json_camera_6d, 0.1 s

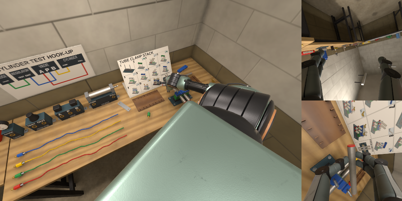R 121 -114 921, -4 -4 100, -2 -100 -4, 12, tips 0 -14 145, 12 15 146, -12 15 146. L -525 625 400, -95 25 18, 1 60 -80, 126, tips 0 75 145, 12 -74 147, -12 -74 147. Base. Head -47 54. Camera 824, 0 -59 -81
{"right": {"position": [0.121, -0.114, 0.921], "rotation": [-0.999, 0.017, -0.042, -0.015, -0.999, -0.036], "gripper": 0.012, "thumb": [0.000, -0.014, 0.145], "index": [0.012, 0.015, 0.146], "middle": [-0.012, 0.015, 0.146]}, "left": {"position": [-0.525, 0.625, 0.400], "rotation": [0.308, 0.762, 0.570, 0.008, 0.597, -0.802], "gripper": 0.126, "thumb": [0.000, 0.075, 0.145], "index": [0.012, -0.074, 0.147], "middle": [-0.012, -0.074, 0.147]}, "base": [0.000, 0.000, 0.000], "head": [-0.824, 0.943]}

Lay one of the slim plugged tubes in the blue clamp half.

{"right": {"position": [0.142, -0.122, 0.926], "rotation": [-0.963, -0.268, -0.002, 0.267, -0.959, 0.091], "gripper": 0.000, "thumb": [0.000, 0.013, 0.131], "index": [0.012, -0.009, 0.135], "middle": [-0.012, -0.007, 0.136]}, "left": {"position": [-0.526, 0.625, 0.400], "rotation": [0.309, 0.761, 0.570, 0.008, 0.597, -0.802], "gripper": 0.126, "thumb": [0.000, 0.075, 0.145], "index": [0.012, -0.074, 0.147], "middle": [-0.012, -0.074, 0.147]}, "base": [0.000, 0.000, 0.000], "head": [-0.824, 0.943]}
